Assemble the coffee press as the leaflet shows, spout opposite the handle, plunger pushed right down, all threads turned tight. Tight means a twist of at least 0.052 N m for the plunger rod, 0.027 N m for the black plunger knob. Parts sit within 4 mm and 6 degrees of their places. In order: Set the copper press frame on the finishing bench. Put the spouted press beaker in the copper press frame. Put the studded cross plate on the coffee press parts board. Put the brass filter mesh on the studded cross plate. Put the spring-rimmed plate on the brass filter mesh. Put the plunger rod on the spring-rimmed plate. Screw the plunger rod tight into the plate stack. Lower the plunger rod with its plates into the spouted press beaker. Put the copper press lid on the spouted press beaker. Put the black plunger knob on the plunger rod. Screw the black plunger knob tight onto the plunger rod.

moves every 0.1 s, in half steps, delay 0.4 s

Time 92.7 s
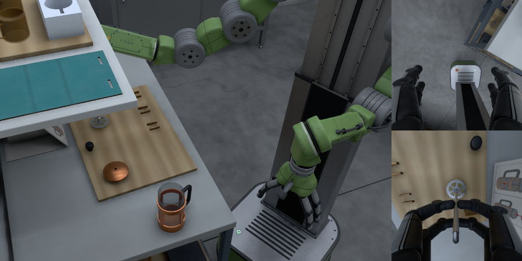C544 R424736534499600500401499489001t519491630i518508629m482506629r482495629e500689542 L566728425498600500425498566126t518574647i518426647m482426647r482574647e623686475

R509504498502522499500
R507504500502506499500
hold
R503498500500500500500
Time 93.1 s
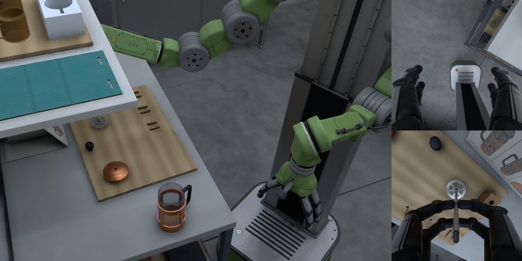C544 R427736533499600500415499553001t519491630i518508630m482506629r482495629e502691542 L566728425498600500425498566126t518574647i518426647m482426647r482574647e623686475

hold
hold
hold
hold
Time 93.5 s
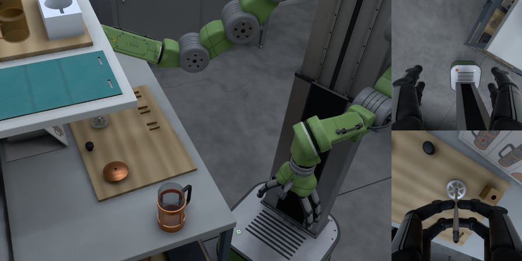C544 R427736533499600500418499558001t519491630i518508630m482506629r482495629e502692542 L566728425498600500425499566126t518574647i518426647m482426647r482574647e623686475

Rt500506497i500492496m500493496r500507496
Rt500501500i500499500m500499500r500501500
Rt500499500i500501500m500502500r500498500
Rt500498500i500501500m500502500r500498500
Rt500498499i500502499m500503499r500497499
Rt500497500i500502500
Rt500495500i500505500m500506500r500493500
Rt500497500m500505501r500494501
Rt500499500
Rm500502501r500498501
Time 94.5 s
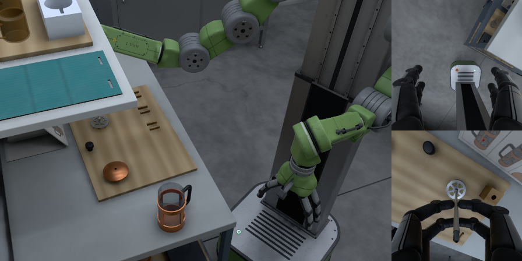C544 R427736533499600500418499558006t519488630i518511630m482509629r482492629e502692542 L566728425498600500425499566126t518574647i518426647m482426647r482574647e623686475

R501496502500490500500t500500501m500501501
R500496503502466499500
R496496505502438499500
R491496504500410500500
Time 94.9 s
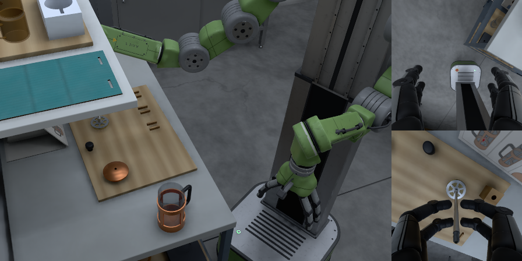C544 R427736533499600500418499558013t519485630i518514630m482514629r482486630e502692541 L566728425498600500425499566126t518574647i518426647m482426647r482574647e623686475

R487496502500392500500
R487498500500386500500
R486498495500384500500
R487496492500384500500
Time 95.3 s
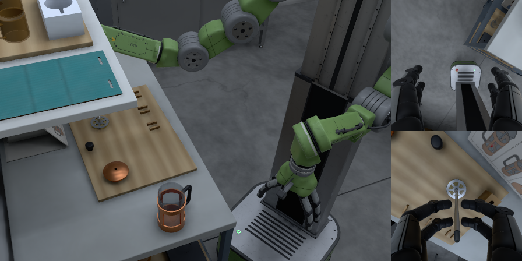C544 R426736534500600501404500528014t519485631i518515630m482515630r482486630e501690542 L566728425498600500425499566126t518574647i518426647m482426647r482574647e623686475

R489496488501384502500
R492498486501384502500
R497498482500386500500
R500496483500384500500
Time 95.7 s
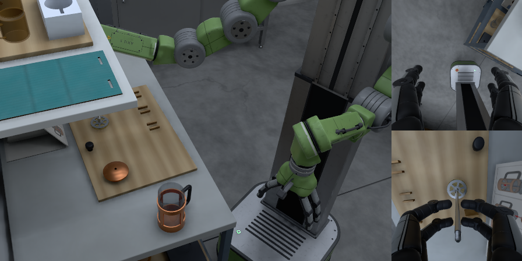C544 R422736533500600500416500446014t519485631i518515630m482515630r482486630e498686541 L566728425498600500425499566126t518574647i518426647m482426647r482574647e623686475

R502496483501384502500
R508498484501386502500
R512498483502384499500
R515498486502384499500
